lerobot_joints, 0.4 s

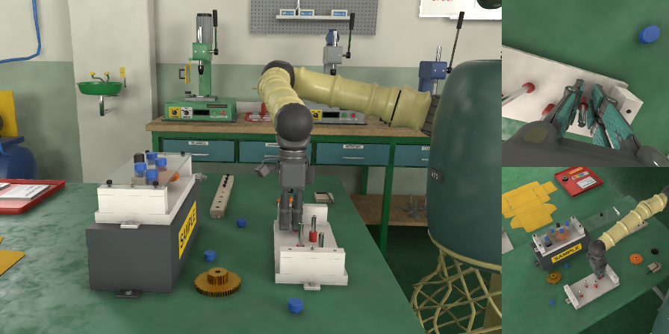R joints 103 24 80 116 99 81 -83, 581 73 897, -1 0 -100, -12 -99 0, 17. Torso joints 551. Base. Camera 761 1029 1271, -9 -97 -25, -100 8 2
{"j1.pos": 102.6, "j2.pos": 24.2, "j3.pos": 80.1, "j4.pos": 116.2, "j5.pos": 98.7, "j6.pos": 80.8, "j7.pos": -82.8, "grip.pos": 15, "t1.pos": 550.8, "forward.pos": 0.0, "left.pos": 0.0, "turn_left.pos": 0.0}

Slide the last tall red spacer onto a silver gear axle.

{"j1.pos": 102.5, "j2.pos": 24.2, "j3.pos": 79.9, "j4.pos": 116.2, "j5.pos": 98.4, "j6.pos": 80.6, "j7.pos": -82.7, "grip.pos": 25, "t1.pos": 550.8, "forward.pos": -0.1, "left.pos": 0.0, "turn_left.pos": 0.0}
